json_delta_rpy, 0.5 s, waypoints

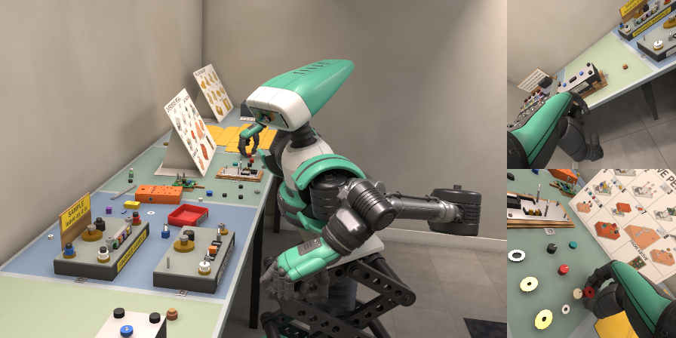R 121 -755 15, -1 1 -100, 98 19 -1, 12, tips 15 33 124, 24 61 125, 6 58 125, -10 40 64, -21 39 58. L 283 580 167, 1 0 -100, -99 16 -1, 23, tips 16 -20 107, 17 -73 108, 6 -43 74, -10 -40 66, -22 -39 60. Base. Camera 509 1290 663, -19 -93 -33, -98 18 5

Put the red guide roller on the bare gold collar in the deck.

{"right": {"position": {"x": 6.3, "y": 24.5, "z": 62.4}, "rotation": {"roll": 0.0, "pitch": 0.0, "yaw": 7.0}, "grip": 0.00, "thumb": {"thumb_x": 2.0, "thumb_y": 9.0, "thumb_z": -2.5}, "index": {"index_x": -1.0, "index_y": -7.3, "index_z": -2.6}, "middle": {"middle_x": -0.1, "middle_y": -5.4, "middle_z": -2.6}, "ring": {"ring_x": 0.1, "ring_y": -0.1, "ring_z": -4.3}, "little": {"little_x": 0.8, "little_y": 0.5, "little_z": -3.8}}, "left": {"position": {"x": 0.4, "y": -0.1, "z": 0.7}, "rotation": {"roll": 0.0, "pitch": 0.3, "yaw": 0.7}, "thumb": {"thumb_x": -0.5, "thumb_y": -0.1, "thumb_z": 0.0}, "index": {"index_x": -0.1, "index_y": -0.2, "index_z": 0.2}, "middle": {"middle_x": 0.0, "middle_y": -0.2, "middle_z": -0.3}, "ring": {"ring_x": 0.0, "ring_y": 0.1, "ring_z": 0.0}, "little": {"little_x": 0.3, "little_y": 0.0, "little_z": 0.0}}, "base": {"forward": -0.1, "left": -0.4, "turn_left": 0.0}}
